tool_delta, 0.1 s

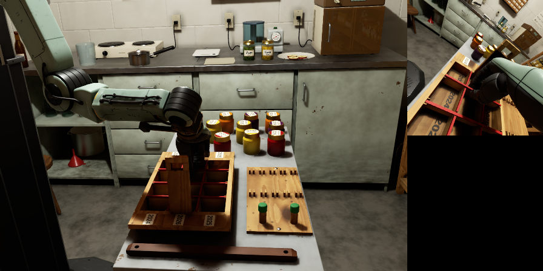R -58 477 917, -1 100 5, 18 -5 98, 0, tips 19 48 149, 31 64 150, 7 66 149, -13 52 67. Base. Camera 531, -2 38 92, 100 5 0

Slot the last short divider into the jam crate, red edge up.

R500500504500500500500t501507498i499496499m500497499r500500500 B500500500
